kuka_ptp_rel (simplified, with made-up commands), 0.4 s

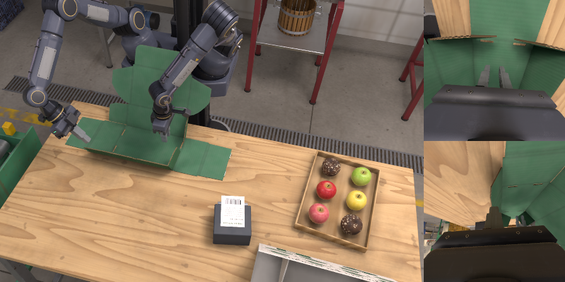R joints 8 48 -8 75 27 64 64, 563 -185 118, 0 63 -78, -100 1 1, 0. L joints -14 46 7 105 -37 44 139, 435 66 67, -1 1 -100, 100 -1 -1, 20. Torso joints 506. Base. Camera 1366 452 1246, -62 -14 -77, -24 97 2

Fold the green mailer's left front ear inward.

R: PTP_REL {A1 10.43, A2 12.58, A3 5.34, A4 -10.82, A5 6.69, A6 6.91, A7 -8.91}
R: GRIP(0.4)
L: PTP_REL {A1 0.34, A2 5.47, A3 -2.07, A4 -0.27, A5 -3.50, A6 -5.28, A7 2.72}
SET_base({forward -0.1, left -0.1, turn_left -0.05})
